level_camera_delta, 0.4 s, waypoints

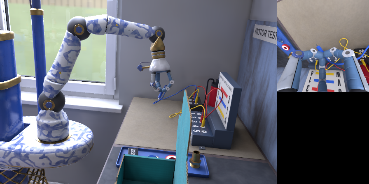R 123 343 1073, 15 97 -20, 76 1 65, 2, tips 0 -7 131, 9 4 133, -9 3 133. Base. Camera 496, 2 31 95, 100 -6 0

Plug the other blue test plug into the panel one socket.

R597492508523531469498t500504498i491496494m509497493 B500500500
